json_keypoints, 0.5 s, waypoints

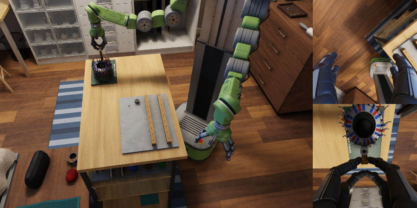R 360 -616 995, 0 -2 -100, 70 -71 1, 9, tips 19 -13 146, 18 12 146, -18 5 145, -18 -5 145. L 654 347 1038, 0 0 -100, 0 -100 0, 126, tips 18 74 147, 18 -74 147, -18 -74 147, -18 74 147. Base. Camera 1251 463 1908, -55 -39 -74, -58 82 0
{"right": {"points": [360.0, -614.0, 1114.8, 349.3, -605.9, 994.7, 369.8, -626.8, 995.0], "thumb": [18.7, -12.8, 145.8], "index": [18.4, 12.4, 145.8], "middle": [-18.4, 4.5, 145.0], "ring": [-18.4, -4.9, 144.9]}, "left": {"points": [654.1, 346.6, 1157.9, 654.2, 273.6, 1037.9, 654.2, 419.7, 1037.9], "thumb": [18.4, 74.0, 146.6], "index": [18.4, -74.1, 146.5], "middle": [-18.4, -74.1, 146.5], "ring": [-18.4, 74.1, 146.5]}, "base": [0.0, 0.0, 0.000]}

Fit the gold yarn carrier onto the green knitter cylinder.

{"right": {"points": [360.3, -614.2, 1102.0, 352.9, -609.4, 981.9, 366.9, -623.7, 982.1], "thumb": [18.6, 12.2, 132.3], "index": [19.4, -26.6, 119.8], "middle": [-18.4, -28.7, 120.9], "ring": [-18.4, 28.6, 121.0]}, "left": {"points": [654.0, 346.4, 1158.0, 654.0, 273.3, 1038.0, 654.0, 419.4, 1038.0]}, "base": [-0.1, -0.1, 0.000]}
